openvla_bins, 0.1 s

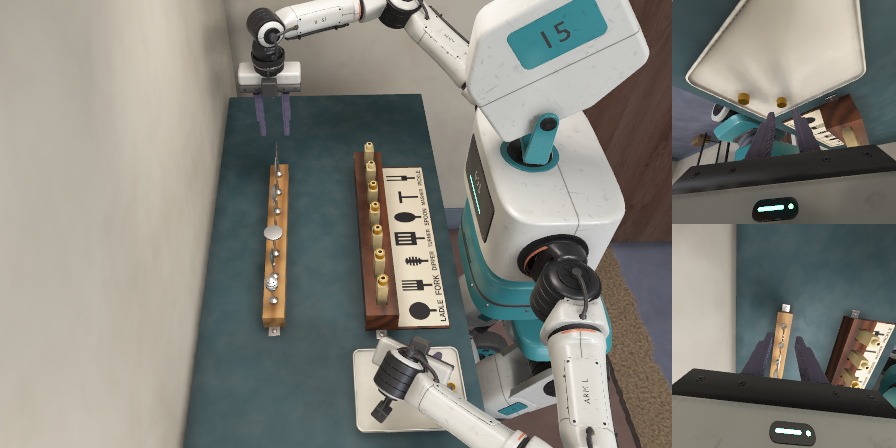R -140 -218 1424, 0 66 75, 100 -2 2, 42. L 173 250 1191, 30 8 95, -88 -36 31, 32. Base. Camera 1106, 0 -66 -75

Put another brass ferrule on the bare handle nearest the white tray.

128 128 128 128 128 128 84 128 130 130 128 128 128 64 128 128 128
